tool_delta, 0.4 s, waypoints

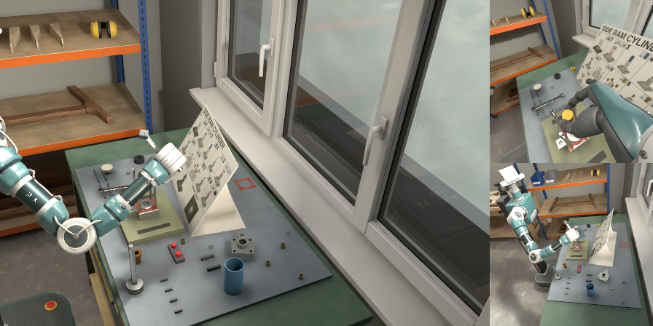R -267 923 1299, -64 75 17, 34 8 94, 63, tips 18 32 125, 22 66 127, 4 153 102, -10 40 66, -22 39 59. Base. Camera 1920, 3 56 83, 100 -6 0

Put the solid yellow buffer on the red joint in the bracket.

R450506557500500500485t501508498i500492498m500500500r500501499l500500499 B500500500
